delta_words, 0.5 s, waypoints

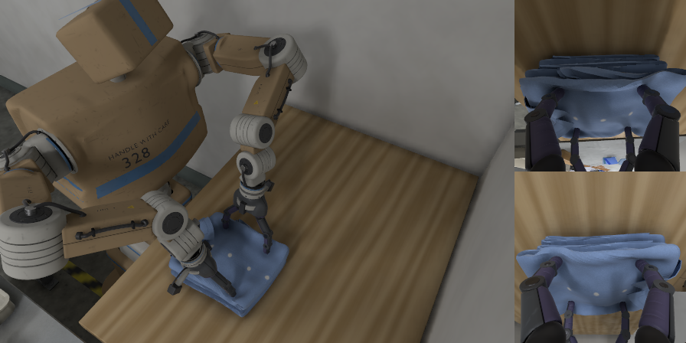R -129 877 457, 11 98 16, -81 0 58, 114, tips 0 -67 146, 0 63 147. L -45 877 571, -13 97 -20, 81 -1 -58, 113, tips 0 65 146, 0 -64 147. Base. Camera 1744, -1 74 67, 100 2 0

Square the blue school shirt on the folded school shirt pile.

R left 4 down 3 away 3 tipaway 0 close 16t500507501i500501499 L left 3 down 1 away 3 tipaway 0 close 4t500496501i500500500 B500500500
